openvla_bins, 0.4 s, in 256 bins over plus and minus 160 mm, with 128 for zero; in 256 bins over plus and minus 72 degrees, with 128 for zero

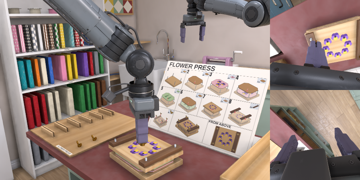R 294 -262 1267, 3 91 41, 97 -13 21, 94. L 19 131 677, 4 97 25, -19 -24 95, 2. Base. Camera 1286, -4 -97 -26

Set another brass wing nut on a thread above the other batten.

128 128 128 128 128 128 255 134 135 122 128 124 127 1 128 128 128
